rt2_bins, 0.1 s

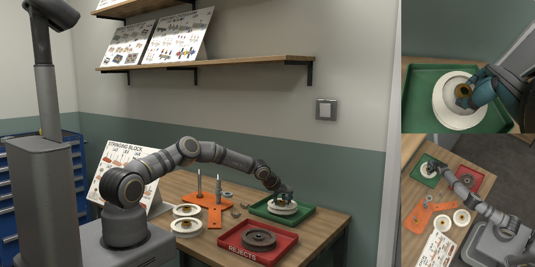R 711 -164 47, 26 22 -94, 69 -72 2, 22, tips 12 14 104, 12 60 105, 6 37 53. Base. Camera -411 -765 574, 71 68 -18, 68 -73 -2

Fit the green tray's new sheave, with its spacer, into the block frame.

0 128 128 133 128 128 128 234 129 128 128 128 128 128 128 128 128 128 128 128
